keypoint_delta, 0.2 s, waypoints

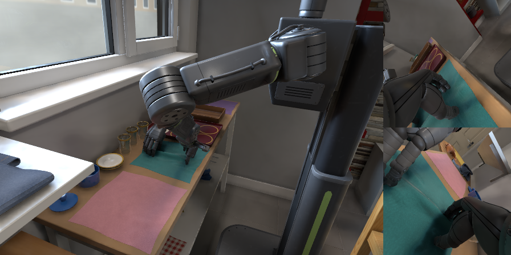R -122 501 821, -17 98 4, -34 -2 -94, 49, tips 13 8 105, 18 70 105, 4 70 105, -10 71 102, -23 72 92. L 18 501 771, -16 98 8, -35 2 -94, 40, tips 13 -13 105, 18 -66 106, 4 -66 105, -10 -66 102, -23 -68 92. Base. Camera 514, 2 43 90, 100 -5 0

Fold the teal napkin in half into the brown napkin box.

R500503501498501495501501503t500500500i500500500m500500500r500500500l500500500 L500502500501501504497501496t500500500i500500500m500500500r500500500l500500500 B500500500
